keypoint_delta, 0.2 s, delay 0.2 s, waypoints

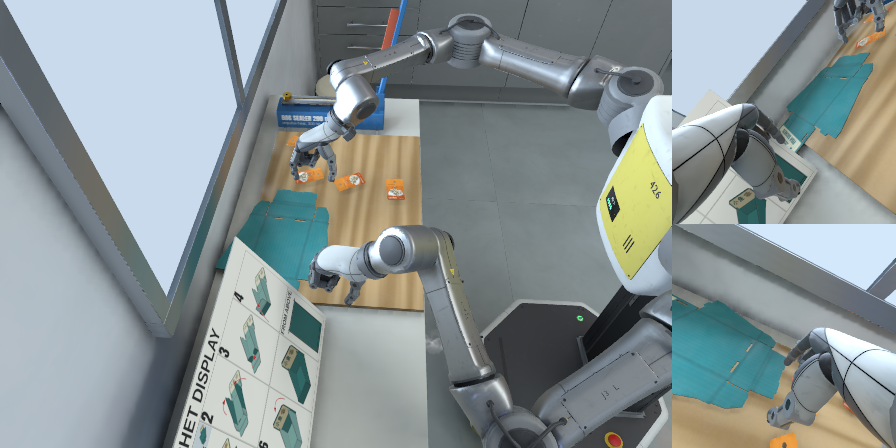R -80 848 879, -1 98 -20, -98 3 18, 48, tips 11 7 134, 16 95 135, 7 47 81, -11 44 71. L -31 810 522, -18 98 -7, 88 13 -45, 41, tips 12 -11 134, 16 -90 136, 7 -46 80, -11 -43 71. Base. Camera 932, -2 76 65, 100 3 0

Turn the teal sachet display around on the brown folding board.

R452497501511492482505500493t500500500i500500500m500500500r500500500 L461513546487500493482492510t499505500i499496499m500500500r500500501 B500500500
